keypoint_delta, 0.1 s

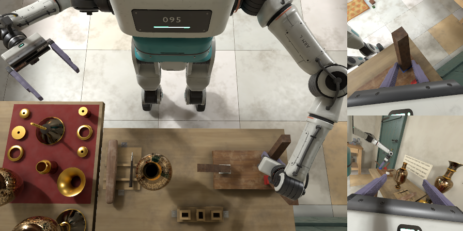R -365 691 291, 73 10 -68, -66 -15 -73, 128. L 372 928 73, 21 91 37, 89 -1 -46, 47. Base. Camera 1007, 0 97 25, 100 0 0

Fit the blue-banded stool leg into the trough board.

R500500500 L500500501509501493491501504 B500500500
